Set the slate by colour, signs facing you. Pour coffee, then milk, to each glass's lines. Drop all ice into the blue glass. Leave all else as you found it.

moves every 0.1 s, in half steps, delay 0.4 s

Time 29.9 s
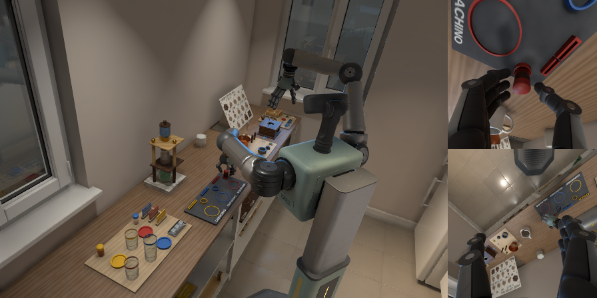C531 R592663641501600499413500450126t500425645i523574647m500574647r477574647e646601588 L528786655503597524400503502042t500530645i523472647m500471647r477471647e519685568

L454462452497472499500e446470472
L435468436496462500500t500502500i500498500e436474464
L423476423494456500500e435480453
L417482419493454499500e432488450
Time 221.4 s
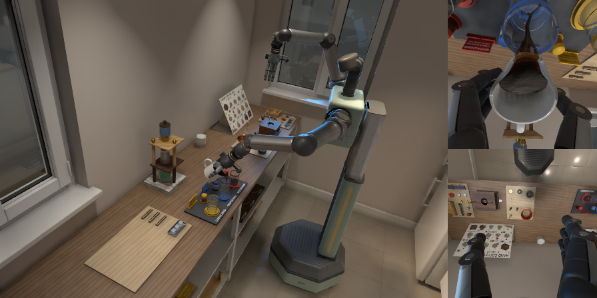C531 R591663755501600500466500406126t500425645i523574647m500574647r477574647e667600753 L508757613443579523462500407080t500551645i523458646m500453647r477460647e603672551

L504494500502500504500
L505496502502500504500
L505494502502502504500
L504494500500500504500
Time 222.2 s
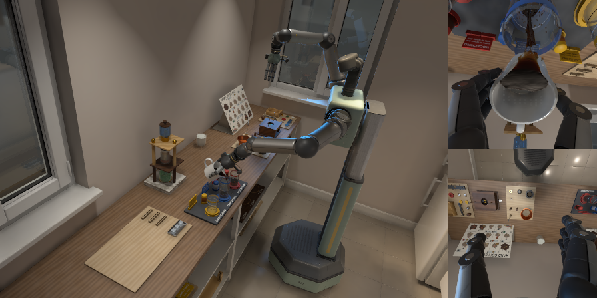C531 R591663755501600500466500406126t500425645i523574647m500574647r477574647e667599753 L508757613439575525462500408080t500551645i523458646m500453647r477460647e606673549

L503496503499500498500
L499498503496500491500
L497498503492500481500
L497500503489500474500
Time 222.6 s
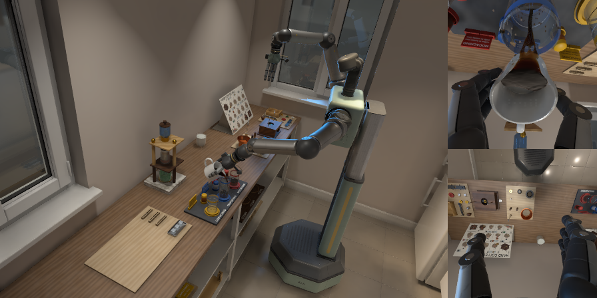C531 R591663755501600500466500406126t500425645i523574647m500574647r477574647e667599753 L509756613437574525462500407080t500551645i523458646m500453647r477460647e607673548

L497500503489500472500
L501498502492500481500
L503496501496500491500e479488524
L506496500497500497500e490490513
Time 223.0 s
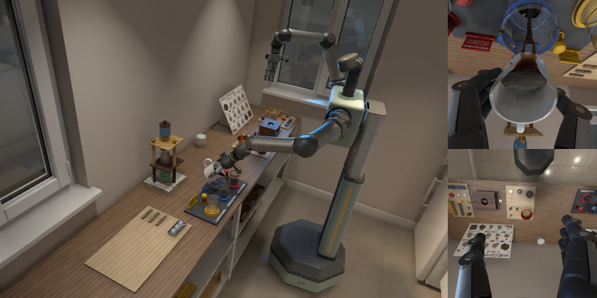C531 R591663755501600500466500406126t500425645i523574647m500574647r477574647e667599753 L508757613445580523462500407080t500551645i523458646m500453647r477460647e601671553

hold
hold
hold
hold
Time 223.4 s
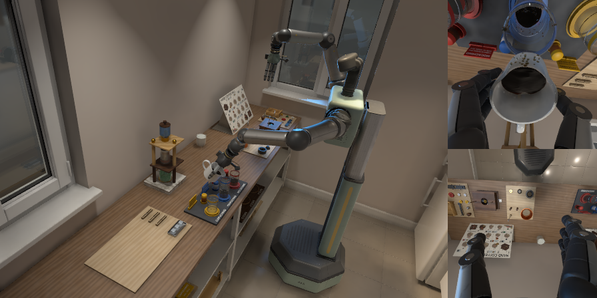C531 R591663755501600500466500406126t500425645i523574647m500574647r477574647e667600753 L507758614455588519462500408080t500551645i523458646m500453647r477460647e597668558

hold
L503494501
hold
hold
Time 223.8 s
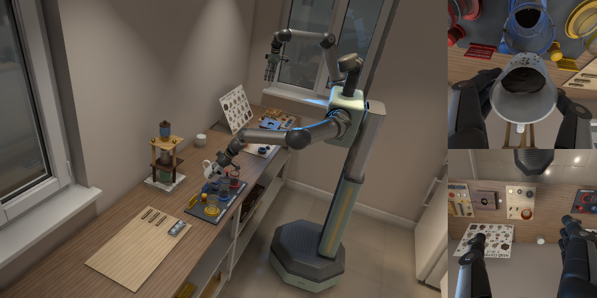C531 R591663755501600500466500406126t500425645i523574647m500574647r477574647e667600752 L508758613455588518462500408080t500551645i523458646m500453647r477460647e597668558

hold
hold
hold
hold
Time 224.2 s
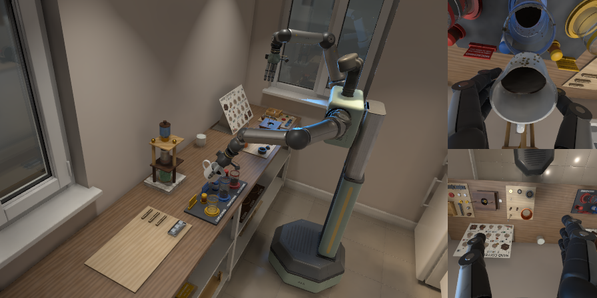C531 R591663755501600500466500406126t500425645i523574647m500574647r477574647e667600752 L508758613455588518462500408080t500551645i523458646m500453647r477460647e597668558

hold
hold
hold
hold
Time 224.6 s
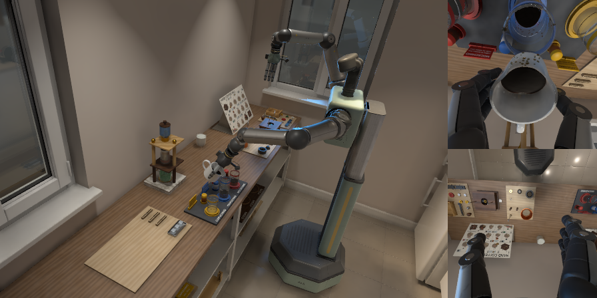C531 R591663755501600500466500406126t500425645i523574647m500574647r477574647e667600752 L508758613455588518462500408080t500551645i523458646m500453647r477460647e597668558

hold
hold
hold
hold
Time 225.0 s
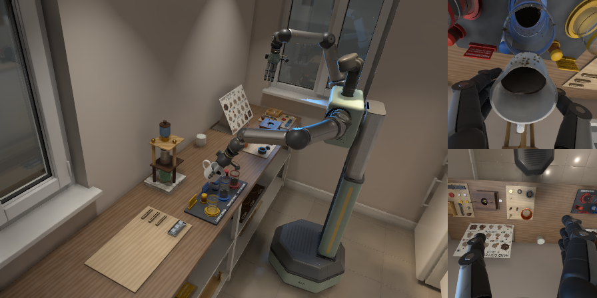C531 R591663755501600500466500406126t500425645i523574647m500574647r477574647e667600752 L508758613455588518462500408080t500551645i523458646m500453647r477460647e597668558

hold
hold
hold
hold
